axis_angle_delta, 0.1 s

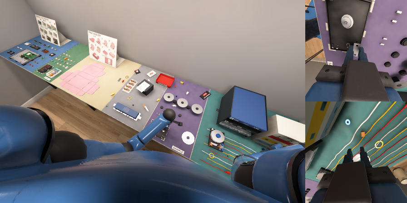R 254 -715 68, 0 0 -100, -86 -51 0, 25. L 362 -54 45, 1 0 -100, 94 -34 1, 19. Base. Camera 98 9 821, 52 7 -85, 14 -99 0

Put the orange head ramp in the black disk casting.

right position: -0.6 -4.1 -1.4; rotation: 0.00 0.00 -1.00 3.0
left position: 0.0 0.0 0.0; gripper: 1.1
base: 0.0 0.0 0.0
